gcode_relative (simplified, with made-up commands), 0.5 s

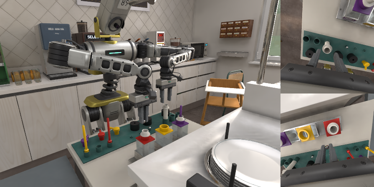R 445 -63 956, 0 1 -100, 2 -100 -1, 13. L 318 189 954, 0 0 -100, 2 -100 0, 44. Base. Camera 977 -457 1279, -78 56 -30, 59 81 -2

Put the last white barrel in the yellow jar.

T1 G91 G1 X43.9 Y-26.1 Z13.0 A0.0 B0.0 C0.0 S9.7
